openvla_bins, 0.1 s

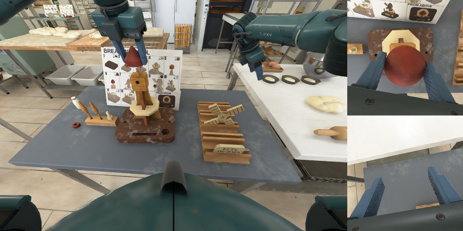R 375 -194 525, 59 58 56, -5 72 -70, 68. L -123 -179 365, 7 49 87, 97 19 -18, 57. Base. Head 0 46. Camera 448, 0 -69 -72

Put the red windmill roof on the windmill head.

128 128 128 128 128 128 157 129 128 128 128 128 128 109 128 128 128 128 128
